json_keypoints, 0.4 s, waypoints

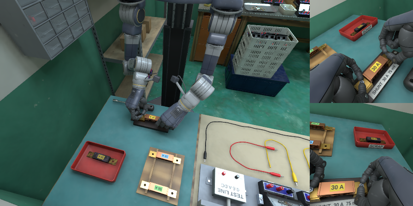R 461 -61 38, 17 34 -93, 89 -46 -1, 0, tips 17 36 106, 18 57 108, 7 44 68, -9 40 60, -21 40 54. L 462 37 39, -18 -33 -93, -88 47 0, 0, tips 18 -35 106, 20 -56 108, 7 -44 68, -10 -41 59, -21 -40 54. Base. Camera 847 106 633, -62 -17 -77, -25 97 0
{"right": {"points": [441.4, -101.3, 149.5, 452.6, -56.4, 38.3, 470.4, -65.5, 38.2], "thumb": [17.4, 35.7, 105.6], "index": [18.5, 56.6, 107.9], "middle": [6.7, 43.7, 68.1], "ring": [-9.5, 39.8, 60.0], "little": [-20.9, 39.6, 54.4]}, "left": {"points": [483.2, 76.5, 149.9, 452.9, 41.4, 38.7, 470.6, 32.1, 38.6], "thumb": [18.0, -35.3, 105.9], "index": [20.0, -55.8, 107.8], "middle": [6.7, -44.0, 67.6], "ring": [-10.1, -40.9, 59.2], "little": [-21.4, -39.8, 54.3]}, "base": [0.0, 0.0, 0.000]}

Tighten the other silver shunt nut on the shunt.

{"right": {"points": [435.9, -97.8, 149.8, 453.0, -55.5, 38.3, 469.4, -66.9, 38.3], "thumb": [18.1, 41.6, 102.3], "index": [19.8, 48.4, 103.6], "middle": [6.7, 43.8, 63.7], "ring": [-10.0, 40.4, 57.4], "little": [-21.0, 40.3, 51.9]}, "left": {"points": [487.3, 72.8, 150.2, 453.0, 42.0, 39.0, 469.5, 30.6, 38.8], "thumb": [18.4, -42.5, 102.4], "index": [20.6, -48.1, 103.4], "middle": [6.7, -44.1, 63.6], "ring": [-10.1, -41.9, 56.5], "little": [-21.5, -41.1, 51.6]}, "base": [-0.1, 0.0, 0.000]}
